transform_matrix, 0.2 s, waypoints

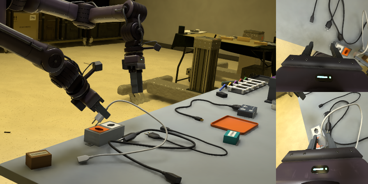R 544 108 911, 24 71 -66, 89 -43 -14, 34. L 558 328 945, 26 -14 -96, 17 -97 18, 60. Camera 1183 -1035 1318, -40 88 -25, 90 43 9
right matrix: 0.383 0.893 0.238 0.544 0.554 -0.428 0.714 0.108 0.739 -0.142 -0.658 0.911; gripper: 0.034
left matrix: 0.952 0.165 0.259 0.558 0.206 -0.969 -0.136 0.328 0.229 0.183 -0.956 0.945; gripper: 0.060

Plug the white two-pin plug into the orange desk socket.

right matrix: 0.276 0.936 0.220 0.538 0.509 -0.336 0.792 0.120 0.815 -0.106 -0.569 0.914; gripper: 0.000
